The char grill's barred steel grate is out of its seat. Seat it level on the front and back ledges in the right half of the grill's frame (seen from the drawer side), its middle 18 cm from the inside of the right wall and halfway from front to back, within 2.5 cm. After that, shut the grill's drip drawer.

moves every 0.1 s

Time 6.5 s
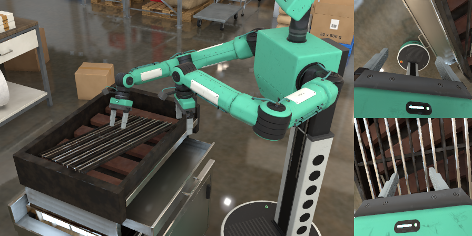C532 R428752637485586451427524564072e509710723 L505707569500600501468499595110e571659504

R491512489
R492515488
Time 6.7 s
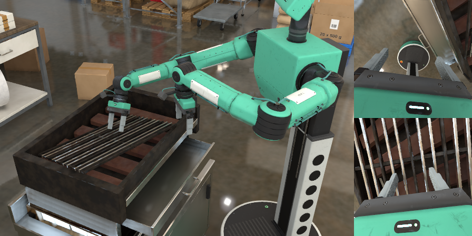C532 R426755634485586451427524564072e509710719 L505707569500600501468499595110e571659504

R494516488
R497515490500501501500
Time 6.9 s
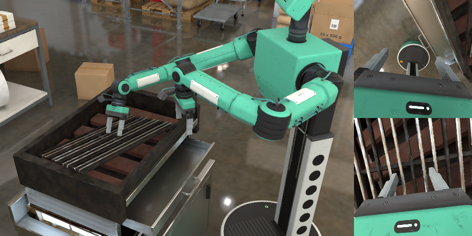C532 R424759631485586451427524564072e508711715 L505707569500600501468499595110e571659504

R499515490
R498514491
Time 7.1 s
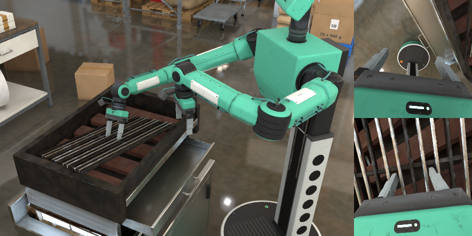C532 R424763629484586451428524565072e508712712 L505707569500600501468499595110e571659504

R498511492
R498507494
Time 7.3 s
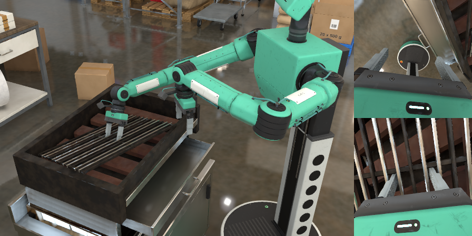C532 R423765628484586451428524565072e508713709 L505707569500600501468499595110e571659504

R498504494
R499501496
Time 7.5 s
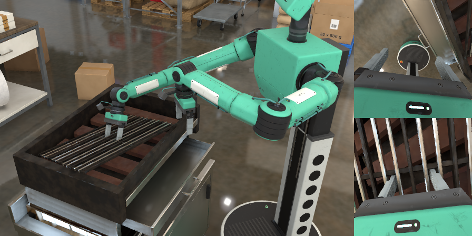C532 R423766628484586451427524564072e508713708 L505707569500600501468499595110e571659504

hold
R500499497500501500478
